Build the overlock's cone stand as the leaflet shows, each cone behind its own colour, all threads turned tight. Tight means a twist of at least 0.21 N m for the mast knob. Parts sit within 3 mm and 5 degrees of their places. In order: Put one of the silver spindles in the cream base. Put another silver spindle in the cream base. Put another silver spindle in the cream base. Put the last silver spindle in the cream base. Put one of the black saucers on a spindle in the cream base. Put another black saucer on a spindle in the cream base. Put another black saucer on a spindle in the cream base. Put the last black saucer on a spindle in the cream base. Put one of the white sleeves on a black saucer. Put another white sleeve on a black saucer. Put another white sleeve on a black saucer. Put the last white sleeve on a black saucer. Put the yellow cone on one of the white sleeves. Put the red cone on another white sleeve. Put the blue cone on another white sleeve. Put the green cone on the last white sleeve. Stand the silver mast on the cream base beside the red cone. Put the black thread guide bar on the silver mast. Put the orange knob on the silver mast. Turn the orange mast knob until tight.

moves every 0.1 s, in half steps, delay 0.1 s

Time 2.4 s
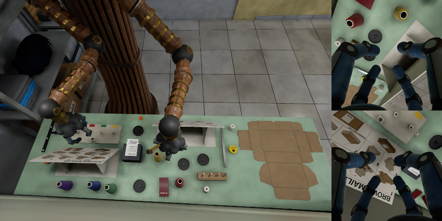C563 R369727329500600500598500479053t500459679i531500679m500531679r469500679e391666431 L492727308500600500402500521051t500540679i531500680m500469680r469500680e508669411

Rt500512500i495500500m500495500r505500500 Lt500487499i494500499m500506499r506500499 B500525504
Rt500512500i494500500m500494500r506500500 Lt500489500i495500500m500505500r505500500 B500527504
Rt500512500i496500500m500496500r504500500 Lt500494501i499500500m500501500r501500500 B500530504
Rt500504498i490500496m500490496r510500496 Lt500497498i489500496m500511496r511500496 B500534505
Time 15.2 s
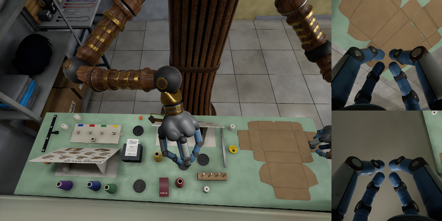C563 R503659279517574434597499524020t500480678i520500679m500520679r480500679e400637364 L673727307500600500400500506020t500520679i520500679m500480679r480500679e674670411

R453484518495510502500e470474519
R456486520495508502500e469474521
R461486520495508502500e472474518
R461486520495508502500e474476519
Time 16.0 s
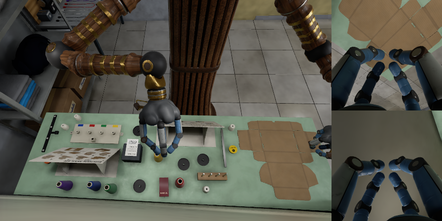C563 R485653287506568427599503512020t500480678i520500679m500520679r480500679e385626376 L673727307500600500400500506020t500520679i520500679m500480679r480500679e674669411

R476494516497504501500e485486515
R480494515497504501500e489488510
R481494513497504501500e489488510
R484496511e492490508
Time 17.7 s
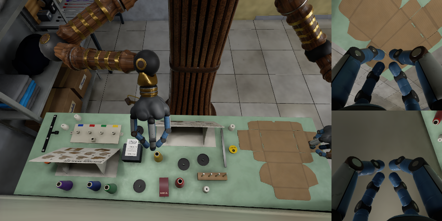C563 R474662294500575434598515516020t500480678i520500679m500520679r480500679e380624383 L673727307500600500400500506020t500520679i520500679m500480679r480500679e674669411

R473574536530478522500e497514512
R471580542532474521500e498516514
R472580549535472520500e495518515
R473580556536470518500e498518514
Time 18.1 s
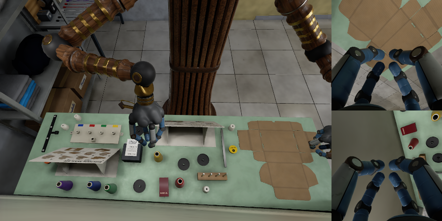C563 R469680304498588453589523540020t500480678i520500679m500520679r480500679e379628387 L673727307500600500400500506020t500520679i520500679m500480679r480500679e674669411

R474576559535468515500e498516514
R476572559535466511500e500518515
R481564559534468508500e501518513
R483556558533470506500e503516508
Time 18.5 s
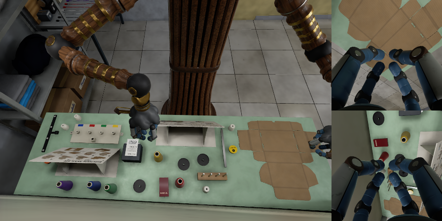C563 R464697317498597477573517566020t500480678i520500679m500520679r480500679e378632391 L673727307500600500400500506020t500520679i520500679m500480679r480500679e674669411

R487548555529472504500e501514507
R489540550524476500500e501510507
R491530540521480498500e501510507
R494522533516484498500
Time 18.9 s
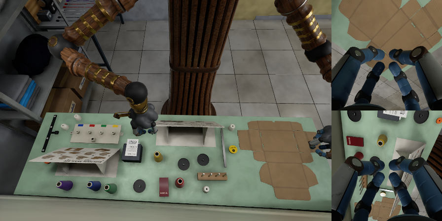C563 R461707328500600495559504581020t500480678i520500679m500520679r480500679e378635394 L673727307500600500400500506020t500520679i520500679m500480679r480500679e674669411

R497514523509490500500
R497506512504494500500
hold
hold
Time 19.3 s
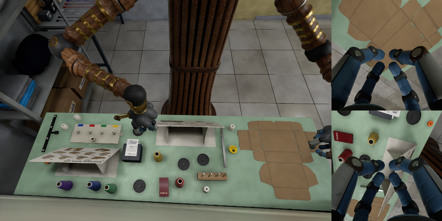C563 R461709331500600500554500584020t500480678i520500679m500520679r480500679e378635395 L673727307500600500400500506020t500520679i520500679m500480679r480500679e674669411

R516498494500510500500 L512500523t500501499i502500500m500498500r498500500
R534498487500520500500 L527502547t500505499i505500500m500495500r495500500
R555496480500526500500 L544506569
R569494473500532500500 L555508583t500503500e505506572
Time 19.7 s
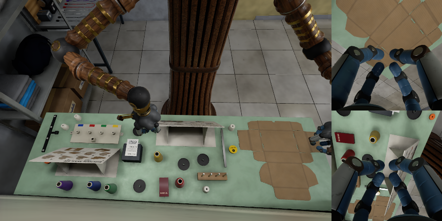C563 R466708329500600500562500578020t500480678i520500679m500520679r480500679e380637391 L677728314500600500400500506025t500523678i522500679m500478679r478500679e674671416

R576496470500536500500 L558508591e506502577
R573496469499534502500 L557508589e501502572
R554496476499526502500 L543506567e497500551
R535498485498518499500 L526502546e500498530
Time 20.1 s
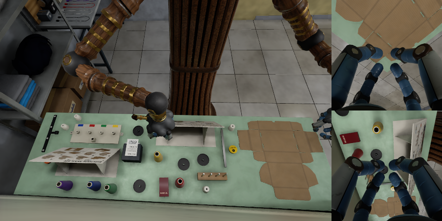C563 R482707322500600501580500560020t500480678i520500679m500520679r480500679e392643377 L690730332500600499400500506029t500525678i524500679m500475679r476500679e674672434

R525498489498514499500 L520500535e483516514
R524498491498514499500 L520500533e443554497
R527498488498514499500 L521500536e412578481
R541498481498520499500 L531506553e398580475
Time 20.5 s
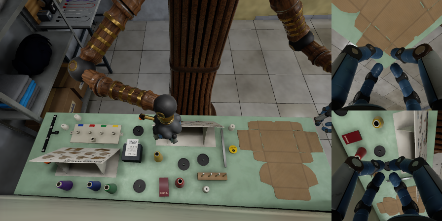C563 R489707319500600500587500550020t500480678i520500679m500520679r480500679e399645372 L696731340499600499400499506029t500525678i525500679m500475679r475500679e667678439

R559496476500528500500 L544508574e400568478
R569496473500534500500 L551512588e416550483
R574494471498536499500e566508450 L553514593e434536486
R575494469498536499500e561482442 L551516597e446528489
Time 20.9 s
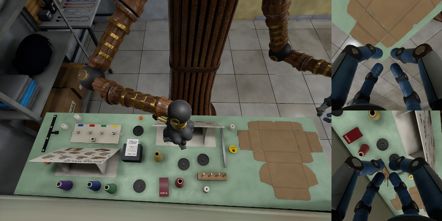C563 R505707312500600501597500525020t500480678i520500679m500520679r480500679e413649360 L707733359499600499400499506029t500524678i525500679m500475679r475500679e643694435

R573494469498536499500e563480442 L546520599e451522492
R573494469498536499500e568494454 L537526599e455518493
R573494469498536499500 L530532601e457518494
R573494469498536499500 L521540601e453518492
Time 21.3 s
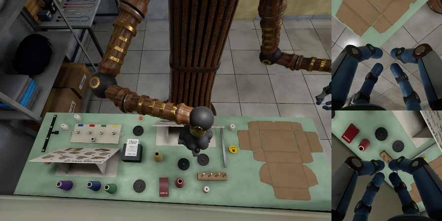C563 R522706304499600501600501497020t500480678i520500679m500520679r480500679e429646349 L717739380499600499400499506029t500524678i525500679m500475679r475500679e632699434

R573496469498536499500 L511546599e450516489
R573496469498536499500 L498552593e446516485
R573494469498536499500 L487558590e442516483
R573494469496538498500 L477564586e440516487
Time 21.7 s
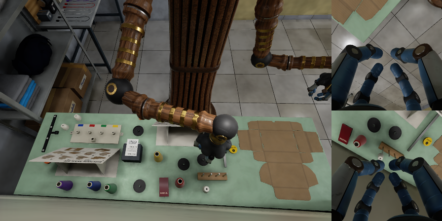C563 R537705298499600501596501473020t500480678i520500679m500520679r480500679e442646344 L718749399499600499400499506029t500524678i525500679m500475679r475500679e623702432

R573494469496538498500 L469568580e439512491
R573494469498536499500 L459570574e437510494
R573494469498536499500 L452572569
R570494470496534498500 L447574566
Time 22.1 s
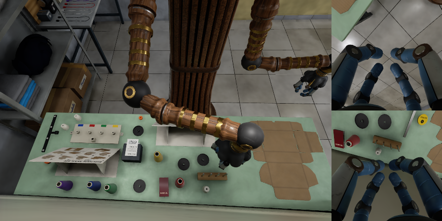C563 R556704289499600501582502443020t500480678i520500679m500520679r480500679e465644338 L709767417499600499400499506029t500524678i525500679m500475679r475500679e606705430

R566494470496532498500 L444574563
R554494476496528498500 L442572557e441504511
R536496483496520498500 L442572557
R517496490496510498500 L436582566
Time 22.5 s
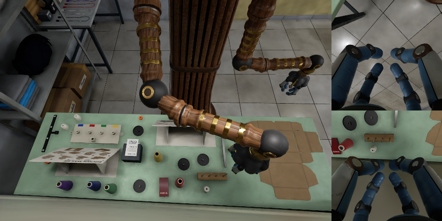C563 R568703284499600501570501428020t500480678i520500679m500520679r480500679e477641336 L700780427500600500400500506029t500524678i525500679m500475679r475500679e597706431

L437578564
L441570559
L442572558
L444572558
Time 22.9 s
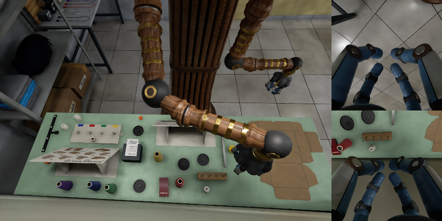C563 R569703283500600500568500426020t500480678i520500679m500520679r480500679e479641336 L684800443499600500400499506029t500524678i525500679m500475679r475500679e584706434

L447572560e475496513
L446570564
R498498504 L445568565
L445568565
